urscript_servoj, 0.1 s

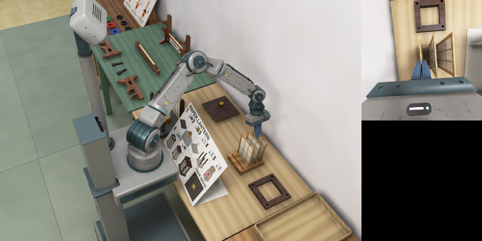R joints -29 59 -46 88 23 46 74, 639 -81 177, 0 -37 -93, -100 0 1, 3. Torso joints 596. Base. Camera -248 -878 1498, 32 59 -74, 89 -46 2
servoj([-0.5063, 1.0310, -0.8102, 1.5274, 0.4067, 0.8109, 1.2844])
rq_move(248)
set_torso([0.596])
set_base([0.000, 0.000, 0.0000])

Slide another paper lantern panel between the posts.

servoj([-0.5127, 1.0112, -0.8192, 1.5340, 0.4007, 0.8179, 1.2834])
rq_move(255)
set_base([0.000, 0.000, 0.0003])
